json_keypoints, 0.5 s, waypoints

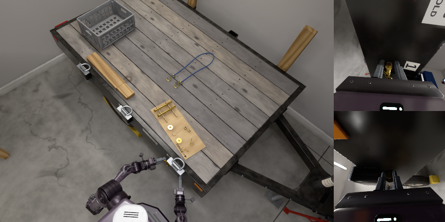R 474 84 634, 70 71 8, 11 0 -99, 18. L 474 254 636, 91 -39 -16, 17 -1 98, 29. Base. Camera 116 -71 2246, 35 33 -88, 73 -68 4
{"right": {"points": [390.1, -1.3, 624.8, 471.8, 84.0, 653.4, 476.1, 84.0, 615.3]}, "left": {"points": [365.4, 300.6, 655.5, 478.7, 254.2, 660.0, 470.1, 254.6, 611.7]}, "base": [0.0, 0.0, 0.000]}

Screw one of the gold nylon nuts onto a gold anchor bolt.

{"right": {"points": [397.1, -2.0, 597.4, 470.0, 83.2, 641.4, 478.3, 83.2, 622.9]}, "left": {"points": [376.9, 271.1, 705.3, 488.1, 250.2, 658.3, 460.2, 250.3, 617.9]}, "base": [0.0, 0.2, 0.000]}
